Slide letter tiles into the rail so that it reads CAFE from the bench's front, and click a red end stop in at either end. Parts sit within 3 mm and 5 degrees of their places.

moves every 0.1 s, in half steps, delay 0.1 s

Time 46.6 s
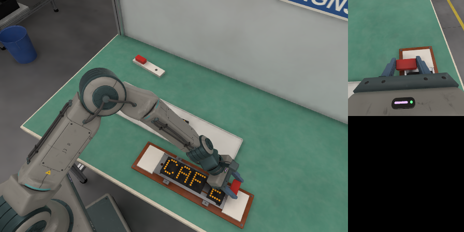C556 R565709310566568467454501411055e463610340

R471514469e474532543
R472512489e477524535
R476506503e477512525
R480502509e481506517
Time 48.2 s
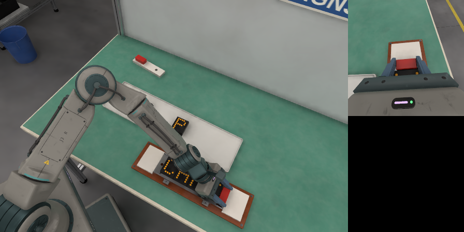C556 R556714307566567466454501411055e454621353

R500504500
R500496500
R500494500
hold
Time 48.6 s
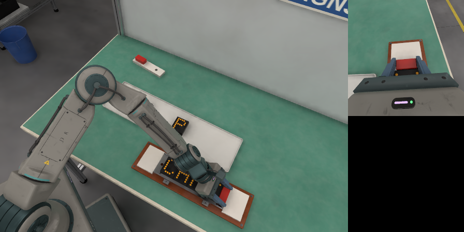C556 R556714307566568466454501411055e454620353

hold
hold
R500512500
R500522500500500502500
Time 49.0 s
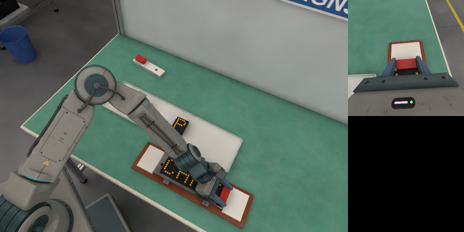C556 R556713307566568466454501411055e454619352

R500520500
hold
R500508500500500502500
R500498500
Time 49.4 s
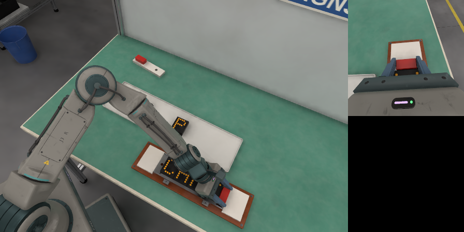C556 R556714307566567466454501411055e454620353

R500494500
hold
hold
R500496500500500502510
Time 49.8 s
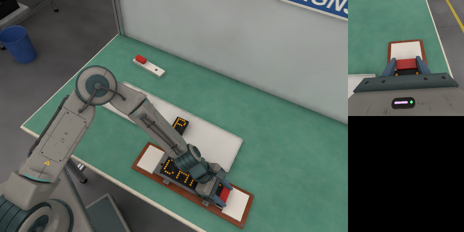C556 R556714307565568466454501411055e454620352

R500498500500500502513
R498502500
R500502498500500500500
R500492500
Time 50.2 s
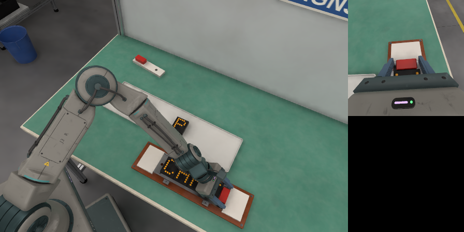C556 R557714307565568466454500411068e455618351

R498480502
R491470516500496500500
R481466533500490500503
R465470565500484498500
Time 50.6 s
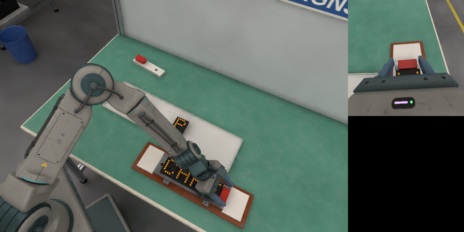C556 R556710309566568468455500410069e454614349

R455476588498480498500
R444486606498474498500
R440490612500472498503
R437494618500472496500
